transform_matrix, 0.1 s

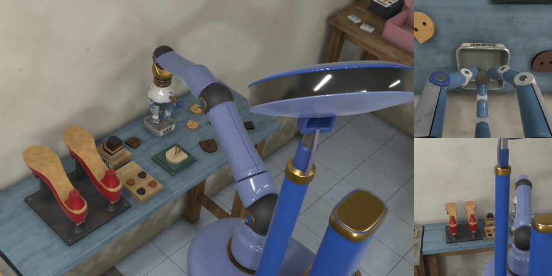R 652 -194 49, 0 0 -100, 53 85 0, 16, tips 0 -17 146, 14 9 145, -13 6 145. Base. Camera -392 917 1373, 44 -59 -68, -73 -67 12
matrix: -0.850 0.527 -0.004 0.652 0.527 0.850 0.003 -0.194 0.005 0.000 -1.000 0.049; gripper: 0.016; thumb: 0.000 -0.017 0.146; index: 0.014 0.009 0.145; middle: -0.013 0.006 0.145
base: 0.000 0.000 0.000

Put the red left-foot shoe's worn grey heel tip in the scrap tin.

matrix: -0.850 0.527 -0.003 0.652 0.527 0.850 0.002 -0.194 0.004 0.000 -1.000 0.043; gripper: 0.014; thumb: 0.000 0.006 0.133; index: -0.012 -0.009 0.125; middle: 0.016 -0.008 0.124
